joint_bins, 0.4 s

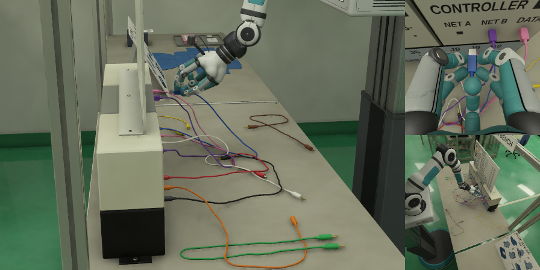R joints -30 58 106 -134 36 -52, 656 219 205, 75 -6 -66, -58 -55 -60, 23, tips 0 -25 147, 24 -8 146, 9 8 143, 13 -17 93, -12 -7 144. Torso joints 970. Base. Camera 815 1959 716, -12 -93 -35, -99 12 0

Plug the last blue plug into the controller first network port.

133 148 99 113 116 124 12 128 128 128 128 128 128 128 128 128 128 128 128 128 128 128 128 128 128 128
